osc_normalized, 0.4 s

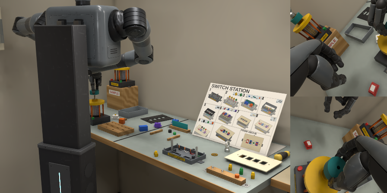R 483 250 194, -1 1 -100, 91 42 0, 47, tips 16 14 123, 26 78 124, 6 77 124, -13 42 56. L 578 404 218, 0 -1 -100, -74 67 -1, 17, tips 16 -30 123, 25 -64 125, 6 -63 124, -13 -40 66. Base. Camera -1151 -834 581, 89 41 -21, 42 -91 -1

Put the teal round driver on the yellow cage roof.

[-0.002, 0.000, -0.153, 0.000, 0.000, 0.000, 0.34, 0.000, 0.000, 0.000, 0.000, 0.000, 0.000, 0.000, 0.000, 0.000, 0.000, 0.000, 0.000, 0.000, 0.000, 0.000, 0.000, 0.000, 0.000, 0.64, 0.000, 0.000, 0.000, 0.000, 0.000, 0.000, 0.000, 0.000, 0.000, 0.000, 0.000, 0.000, 0.000, 0.000, 0.000]
